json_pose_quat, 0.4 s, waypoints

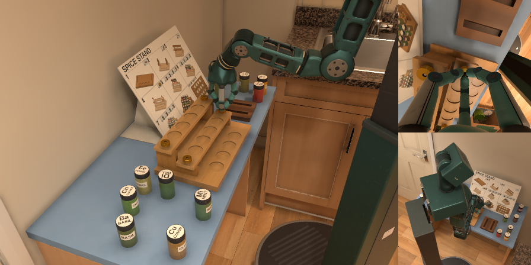R 349 265 94, 0 -1 -100, -91 -42 0, 8, tips 0 -12 153, 11 6 152, -11 6 152. Base. Camera -497 797 680, 73 -38 -57, -48 -88 -3
{"arm": {"position": [0.349, 0.265, 0.094], "rotation": [0.001, 0.844, -0.536, 0.003], "gripper": 0.008, "thumb": [0.000, -0.012, 0.153], "index": [0.011, 0.006, 0.152], "middle": [-0.011, 0.006, 0.152]}, "base": [0.000, 0.000, 0.000]}

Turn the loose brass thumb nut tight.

{"arm": {"position": [0.348, 0.265, 0.086], "rotation": [0.004, 0.564, -0.826, 0.000], "index": [0.010, 0.006, 0.153], "middle": [-0.011, 0.006, 0.153]}}
